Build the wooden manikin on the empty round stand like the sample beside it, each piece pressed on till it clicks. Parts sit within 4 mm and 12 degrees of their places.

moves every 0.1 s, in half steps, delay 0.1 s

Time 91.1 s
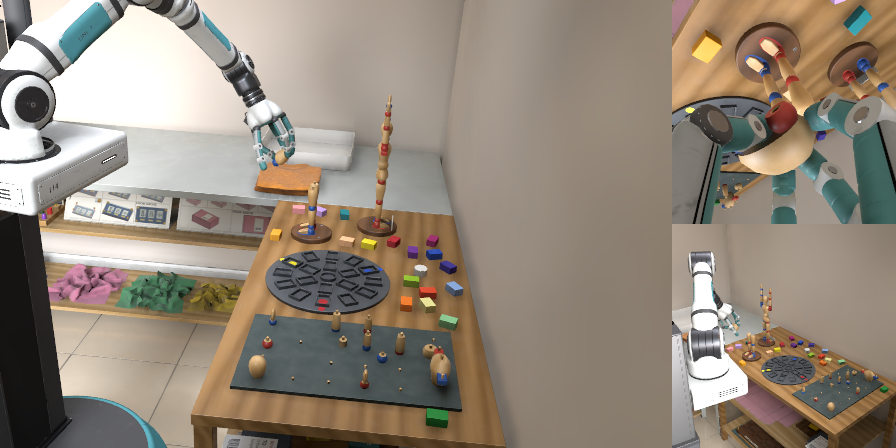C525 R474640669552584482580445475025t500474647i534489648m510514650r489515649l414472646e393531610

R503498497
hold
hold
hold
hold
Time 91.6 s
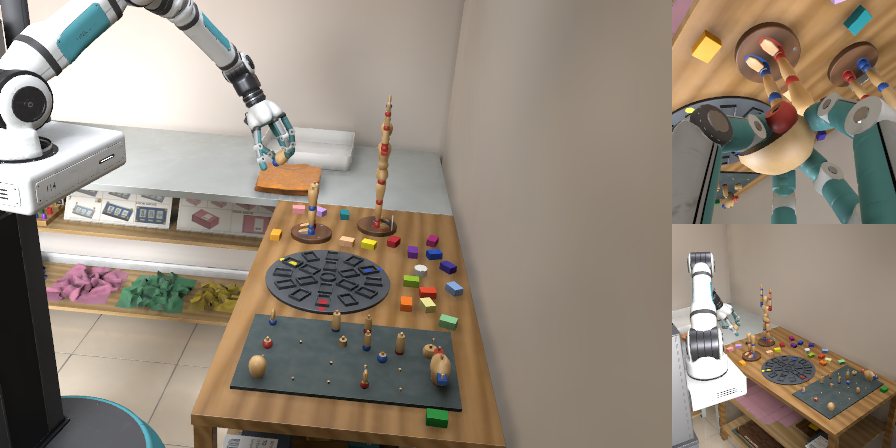C525 R474640669552584482580445475025t500474647i534489648m510514650r489515649l414472646e392531610

hold
R496500498497500488500
R496502498491500475500
R496504498488500471500
R496504500491500470500
R496504498491500470500
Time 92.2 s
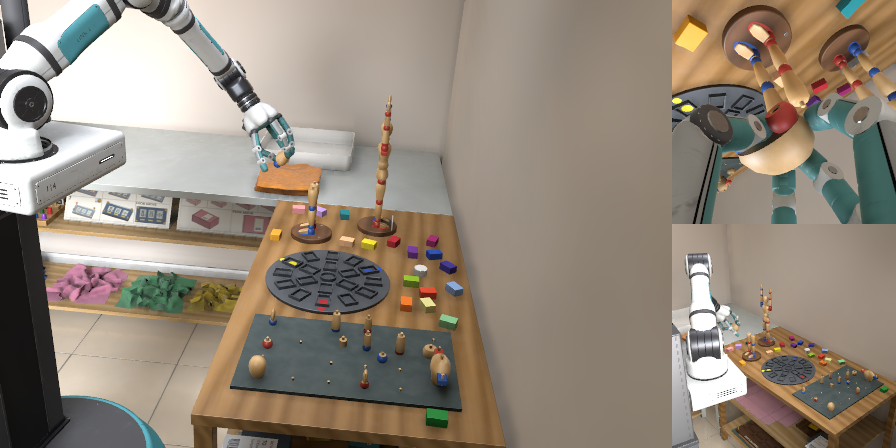C525 R474641669565572477569431479025t500474647i534489648m510514650r489515649l414472646e390534614

R496504498491500470500
R496506498488500471500
R496504498488500471500
R496504498491500470500
R496504498491500470500
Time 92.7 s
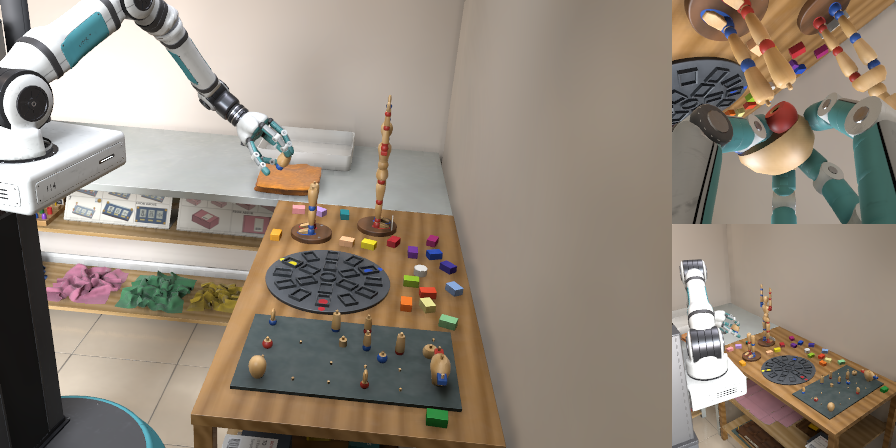C525 R474642669582549471548413487025t500474647i534489648m510514650r489515649l414472646e387542621

R498504499491500470500
R498504499491500470500
R496506498488498471500
R499504497490498472500
R517506492495500482500
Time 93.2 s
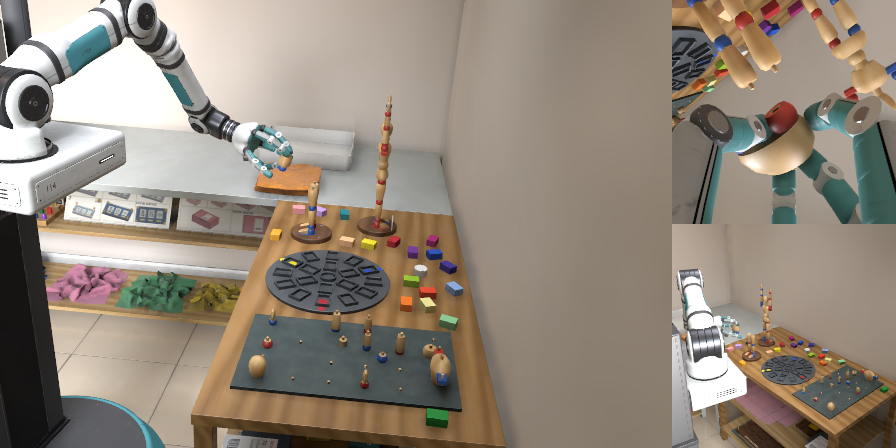C525 R474643669593520469519402496025t500474647i534489648m510514650r489515649l414472646e387554627

R532508486
R543508481
R545508482
R547510481
R547510483
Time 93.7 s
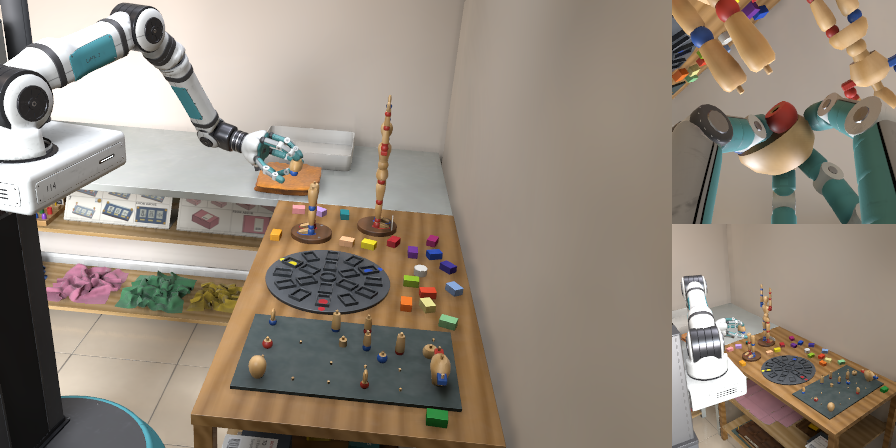C525 R484645665593517468517401497025t500474647i534489648m510514650r489515649l414472646e393559625

R542508483
R537506485
R528506486
R519502491
R509500493
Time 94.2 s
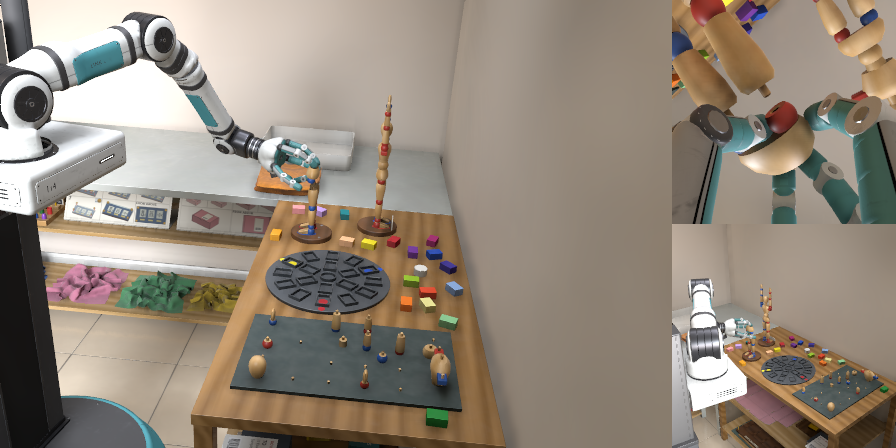C525 R494648662593517468517402497025t500474647i534489648m510514650r489515649l414472646e398562623

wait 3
R498496499
hold
hold
R496496498
hold
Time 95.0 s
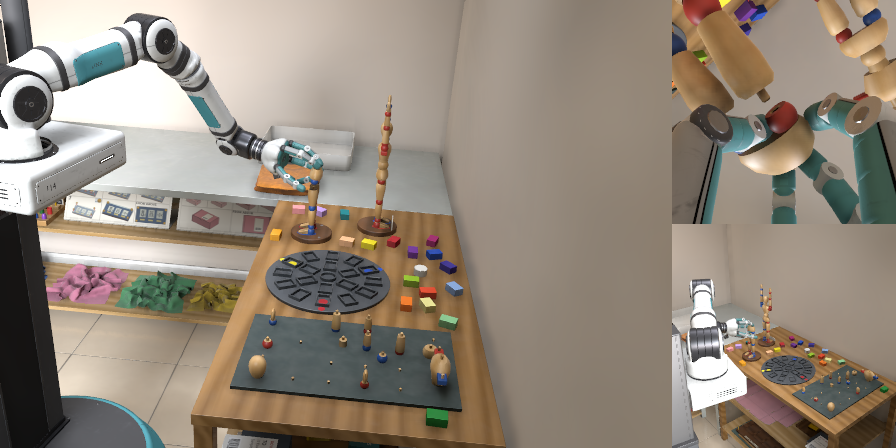C525 R495648661593517468517402497025t500474647i534489648m510514650r489515649l414472646e398562623

hold
hold
R496502498501498494500
R493506497503498488500
R493504497502498490500
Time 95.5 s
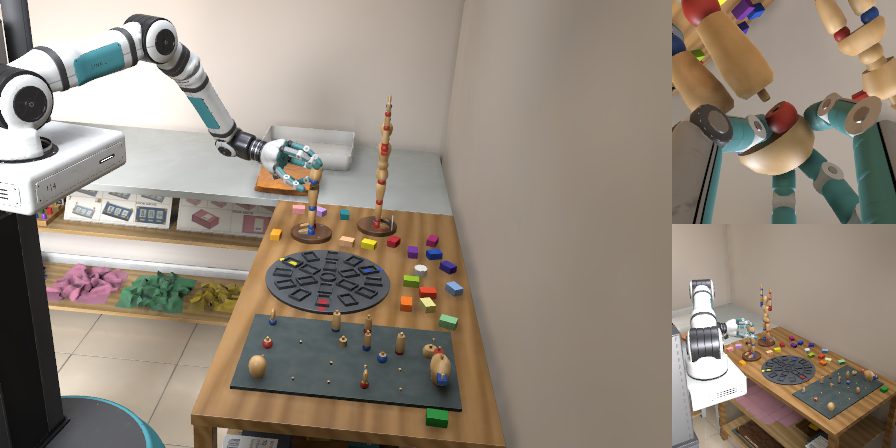C525 R494649661594513469512401496025t500474647i534489648m510514650r489515649l414472646e398564624

R496500498
R498500499
R499504497
R499506497
R499506497
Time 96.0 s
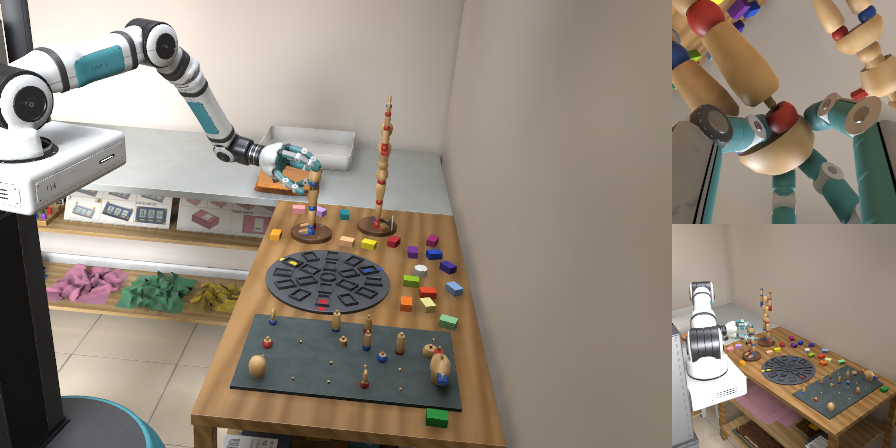C525 R494650661595512470511401496025t500474647i534489648m510514650r489515649l414472646e398565624

R499506497
R498504499
hold
hold
R499498497
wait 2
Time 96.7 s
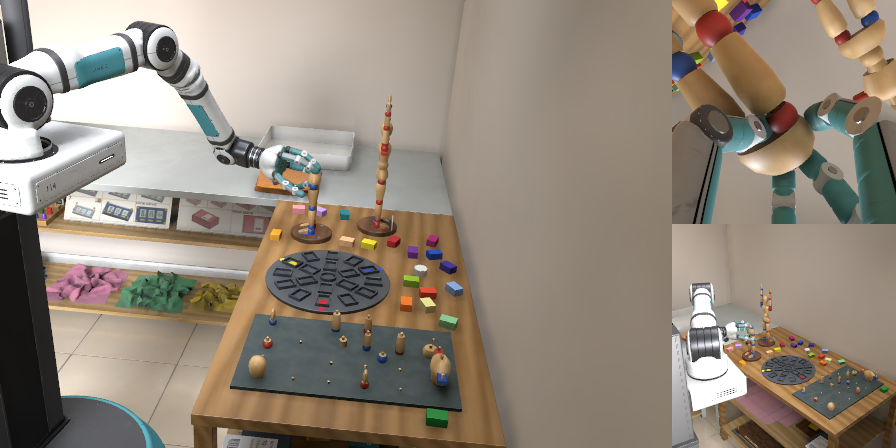C525 R494651661595512470511401496025t500474647i534490648m510514650r489515649l414472646e399567624

hold
R499500497
hold
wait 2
Rt500494499i504499500m502503500r498503500
Rt500496499
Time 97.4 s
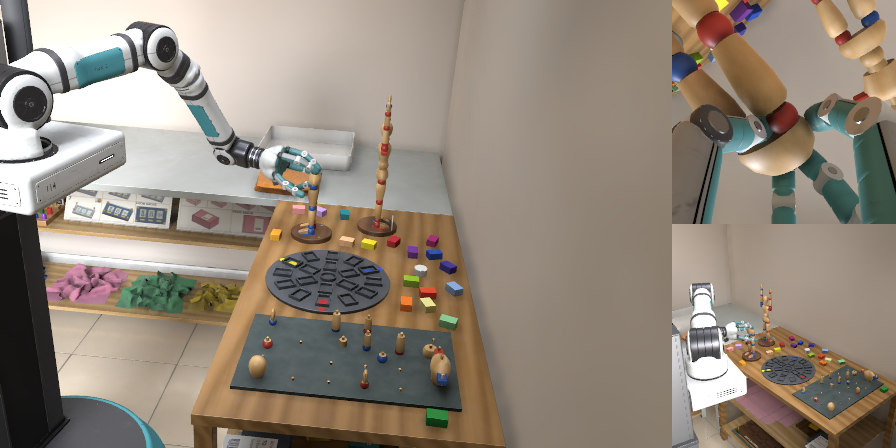C525 R494652661595512470511401496026t500474647i534490648m510515650r489515649l414472646e399567624

Rt500496498i503499499
Rt500495499i503499499
Rt500494501i501499500m500500501r500500501
Rt500496503m499499500r501499500
Rt500503502i500500501
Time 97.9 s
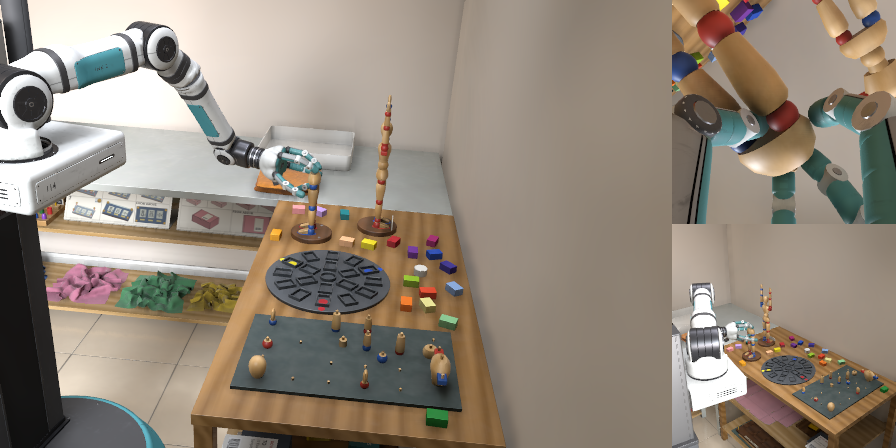C525 R494652661595512470511401496033t500469646i538488647m511517650r487517650l414472646e399567624

Rt500504502
Rt500504501
Rt500503501
Rt500500501
Rt500498500
R496496498t500496499
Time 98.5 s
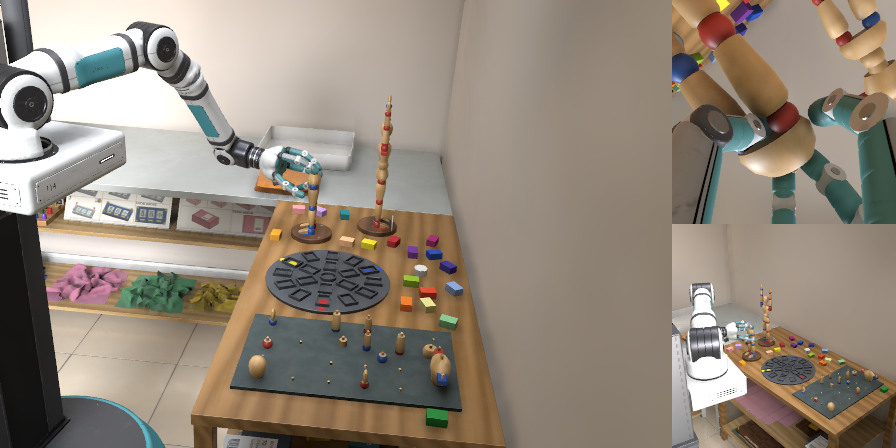C525 R495652661595512470511401496029t500473648i538489648m511516650r488517650l414472646e399567624

R486496503t500496499
R475496507t500497499
R471494507t500500499m501500499r500501499
R472492505t500502500m502502500r498502500
R471488507t500502500i500499499r498503500
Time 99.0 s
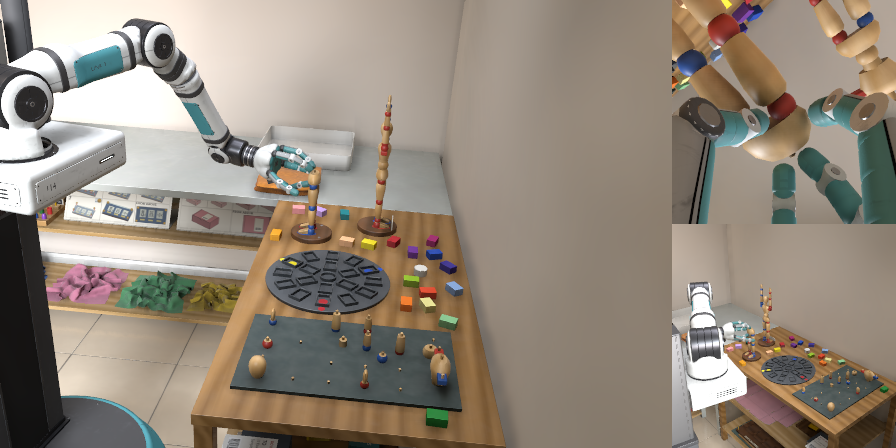C525 R489651663595512470511401496031t500470647i538489648m511516649r488517649l414472646e396565625

R468482508m502503500r498503500
R461474509m502503500r498503500
R455470513m502503500r498503500
R460474511m502502500
R469482506i501500500m501500499r499501499
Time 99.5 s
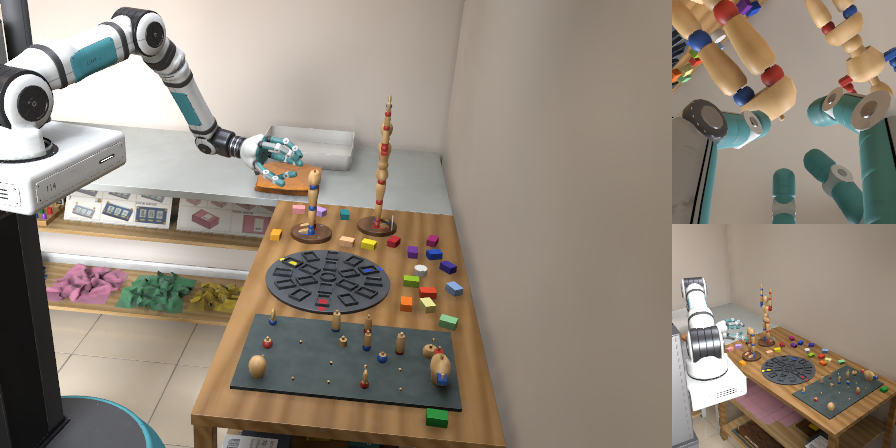C525 R478645667595512470511401496038t500471647i538488647m514520649r484521649l414472646e390559627

R469486506r500500499
R467488510501502503500m500499499
R477490508503502512500m499499499r501499499
R491492501508500521500m499499499r501499499
R500490496510500526500m499499499r501499499
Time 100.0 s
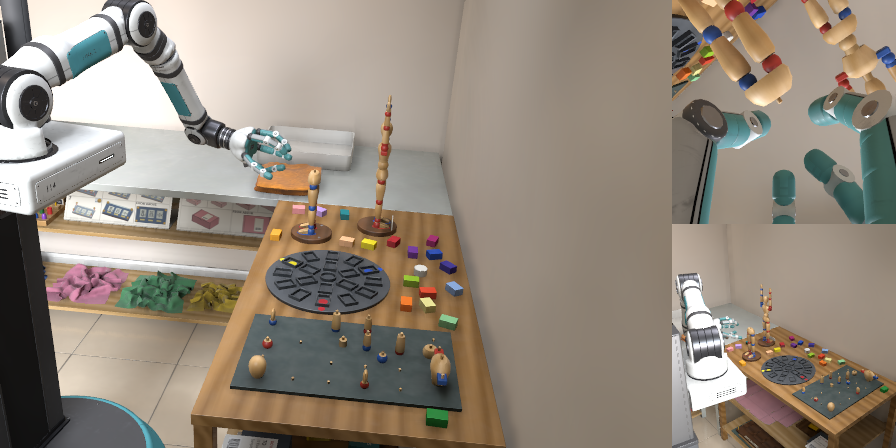C525 R473643668593523470522403492036t500471647i539488647m514519648r485520647l414472646e386552626

R502490496510500528500
R501492498510500528500
R501492498509500530500
R501492498509500530500
R501492498510500528500
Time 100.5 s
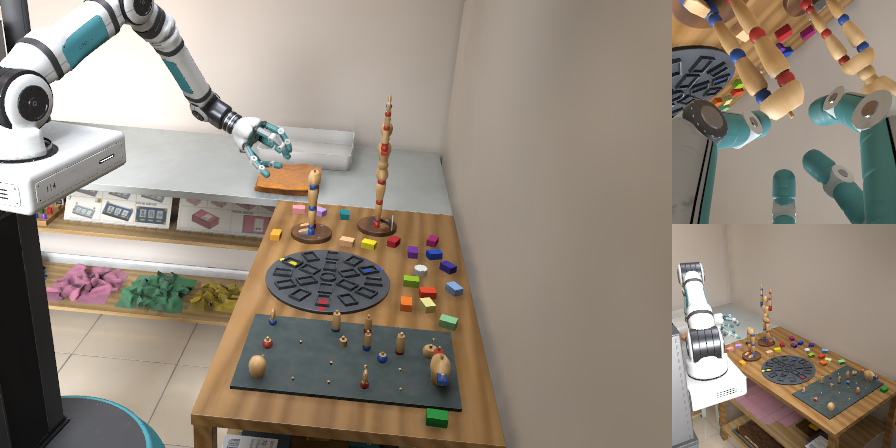C525 R473642668583550473547413485035t500471647i539488647m513518647r486520647l414472646e387540620

R502492496510502528500
R502492496510502528500
R501492498510500528500
R501492498510500528500
R501492498508500527500
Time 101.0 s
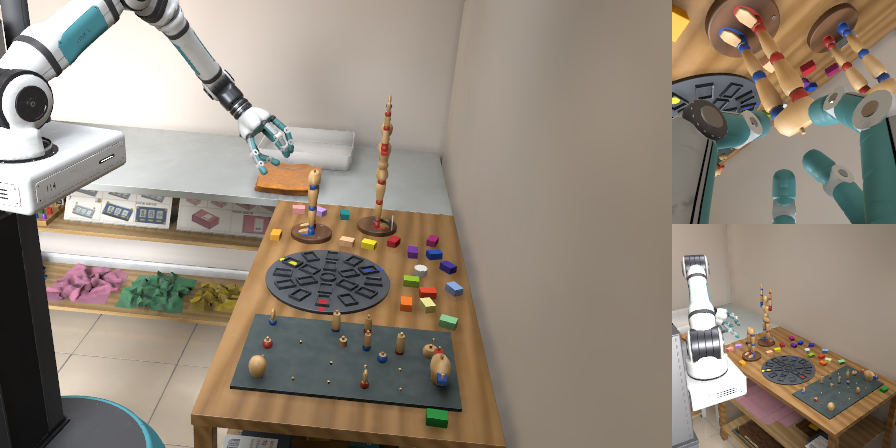C525 R473641668566572478568430477035t500471647i539488647m513518647r486520647l414472646e389533614

R502492496509500525500
R499494497506500516500
hold
R498498499
hold
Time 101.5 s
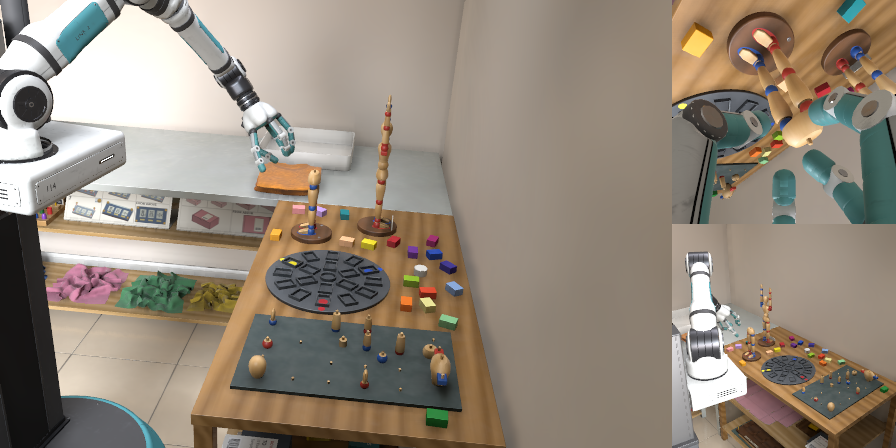C525 R473641668559578481574438475035t500471647i539488647m513518647r486520647l414472646e391531611

hold
R496498498 B501500500
R492498499 B502500500
R490498498 B504501500
R488498497 B506501500
R485498500 B507502500
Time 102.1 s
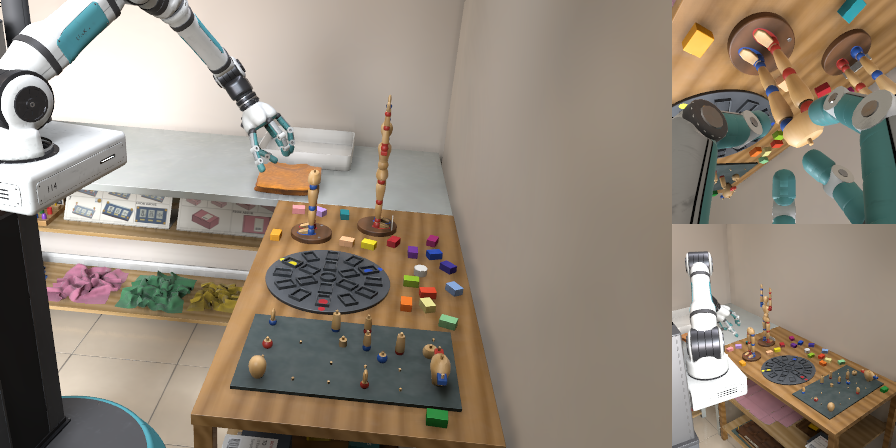C525 R473640668559578481574438475035t500471647i539488647m513518647r486520647l414472646e391530611

R481498498 B508502500
R478498499 B510502500
R477498499 B512502500
R474498500 B513502500
R471500501 B513502500
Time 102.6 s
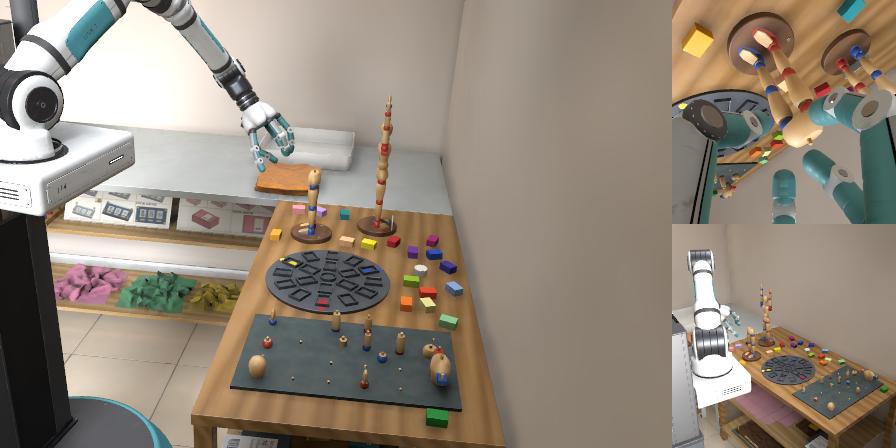C525 R473640668559578481574438475035t500471647i539488647m513518647r486520647l414472646e394528611

R471498501 B514503500
R470498500 B515503500
R467500501499500502500 B515503500
R468498499 B515503500
R468496499 B516503500
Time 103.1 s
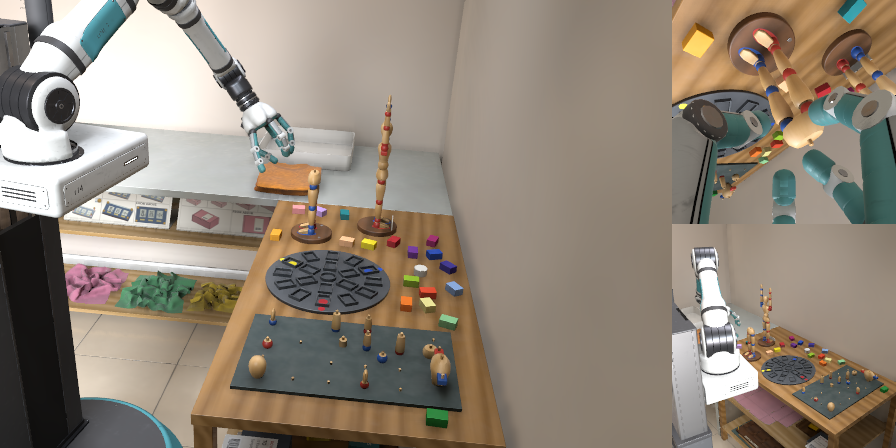C525 R473641668559578480575438475035t500471647i539488647m513518647r486520647l414472646e399526610

R467498501 B516503500
R467498501 B516503499
R467498501 B516503499
R468498499 B515503500
R470498500 B515503500
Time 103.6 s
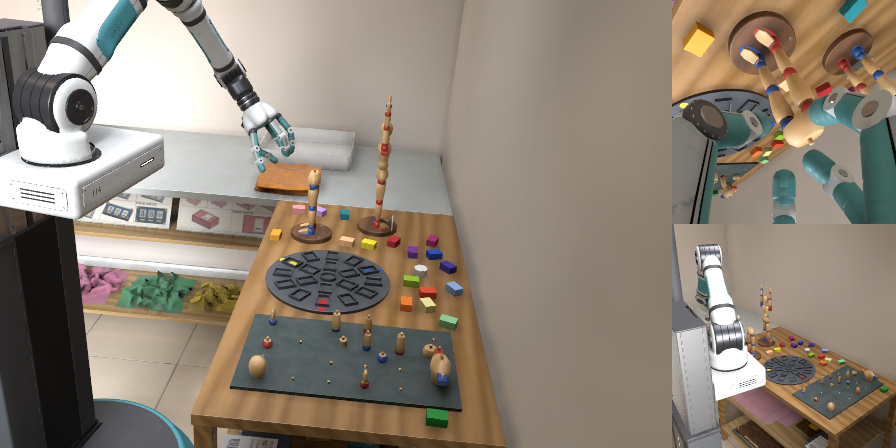C525 R473641668559578480575438475035t500471647i539488647m513518647r486520647l414472646e403524610

R471498501 B514503500
R474498500 B513502500
R477498499 B512502500
R477498499 B511502500
R480500500 B509502500
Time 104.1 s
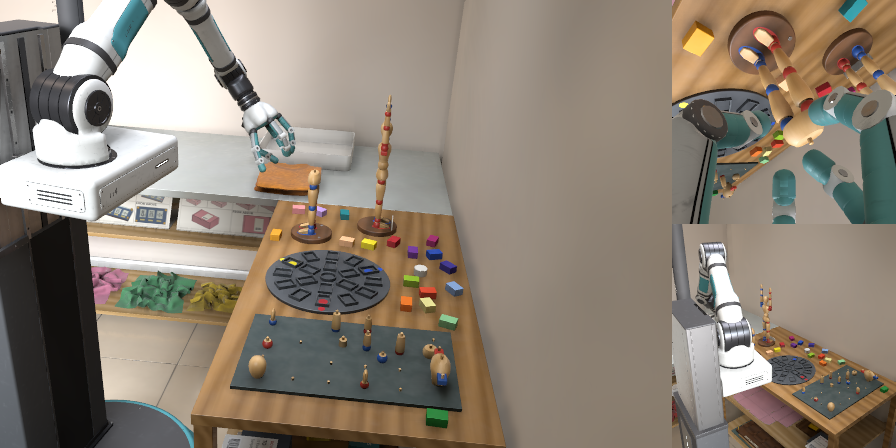C525 R473640668559578480574438475035t500471647i539488647m513518647r486520647l414472646e407523609

R482498501 B508502500
R485498500 B506501500
R490498498 B505501500
R493498497 B503501500
B502500500
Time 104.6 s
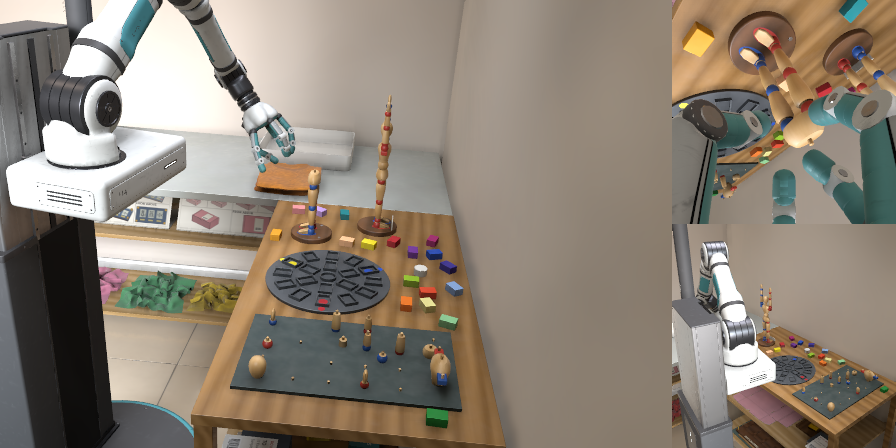C525 R473640668559579480575438475035t500471647i539488647m513518647r486520647l414472646e409522609

hold
hold
R498498499
R498498499
hold
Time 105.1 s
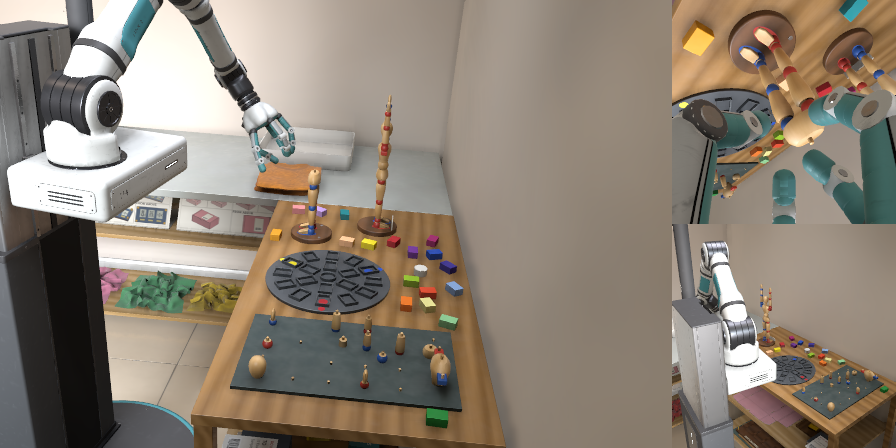C525 R473641668559579480575438475035t500471647i539488647m513518647r486520647l414472646e409522609

hold
R501496498503500512500
R502494496508500523500
R503492497510500528500
R502494496510500528500
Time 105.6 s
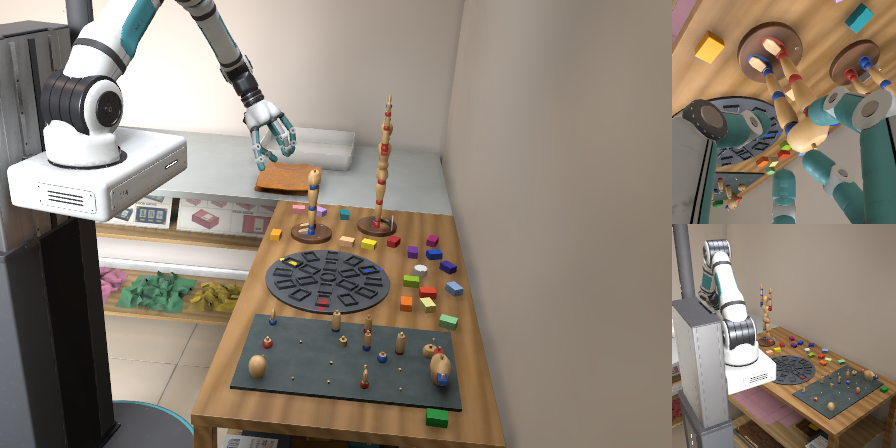C525 R473640668545588485584453472035t500471647i539488647m513518647r486520647l414472646e411520606

R503494497510500528500
R502494496510500528500
R502494496510500528500
R503494497510500528500
R503494499510500528500
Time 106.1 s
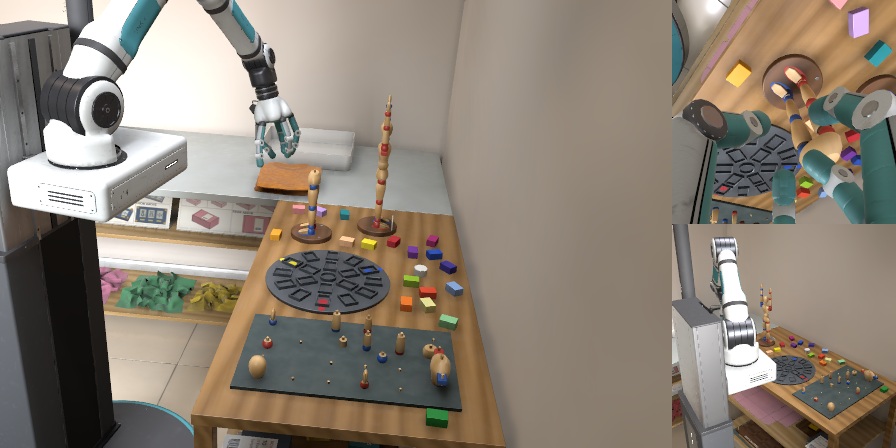C525 R473639668523597492592476470035t500471647i539488647m513518647r486520647l414472646e417518601

R501494498509502530500
R502494496509502530500
R502494496509500525500
R501496498504500515500
R499498497502500505500
